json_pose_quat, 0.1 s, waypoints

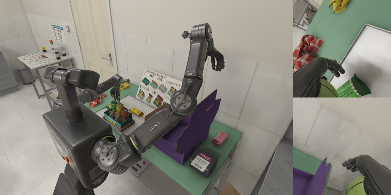R 601 -258 1381, 0 0 -100, 98 -19 0, 96, tips 15 -12 123, 21 106 124, 4 106 125, -13 107 122, -28 104 102. L 569 500 891, -23 -29 -93, -25 -91 34, 66, tips 15 -6 124, 24 -87 125, 6 -87 125, -10 -41 66, -22 -39 59. Base. Camera -162 -596 1732, 60 60 -54, 70 -72 -2
{"right": {"position": [0.601, -0.258, 1.381], "rotation": [0.000, 0.772, 0.636, 0.001], "gripper": 0.096, "thumb": [0.015, -0.012, 0.123], "index": [0.021, 0.106, 0.124], "middle": [0.004, 0.106, 0.125], "ring": [-0.013, 0.107, 0.122], "little": [-0.028, 0.104, 0.102]}, "left": {"position": [0.569, 0.500, 0.891], "rotation": [0.162, 0.972, -0.143, -0.093], "gripper": 0.066, "thumb": [0.015, -0.006, 0.124], "index": [0.024, -0.087, 0.125], "middle": [0.006, -0.087, 0.125], "ring": [-0.010, -0.041, 0.066], "little": [-0.022, -0.039, 0.059]}, "base": [0.000, 0.000, 0.000]}

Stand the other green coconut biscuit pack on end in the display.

{"right": {"rotation": [-0.001, 0.767, 0.641, 0.002]}, "left": {"position": [0.566, 0.493, 0.863], "rotation": [0.166, 0.973, -0.138, -0.088], "gripper": 0.067, "index": [0.024, -0.088, 0.125], "middle": [0.006, -0.088, 0.125], "ring": [-0.010, -0.041, 0.065], "little": [-0.022, -0.040, 0.059]}}
